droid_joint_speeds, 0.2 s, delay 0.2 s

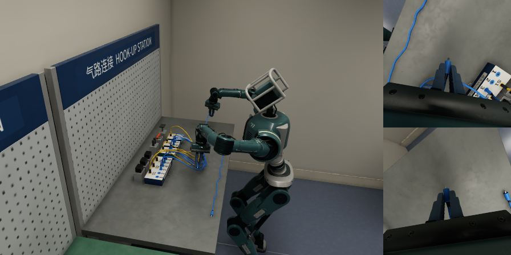R joints 112 79 -108 98 82 -93 -55, 432 -494 149, 8 -20 -98, -95 28 -14, 12. L joints 119 46 -116 117 97 -87 -5, 410 223 147, 7 21 -97, 94 31 14, 11. Torso joints 351. Base. Camera 183 1665 1101, 17 -88 -44, -98 -20 3

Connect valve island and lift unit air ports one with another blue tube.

[-0.17, -0.38, 0.19, -0.31, 0.50, 0.40, 0.41, 1.00, -0.08, 0.21, 0.09, -0.49, 0.12, 0.44, -0.31, 1.00, 0.000, 0.000, 0.000, 0.00]
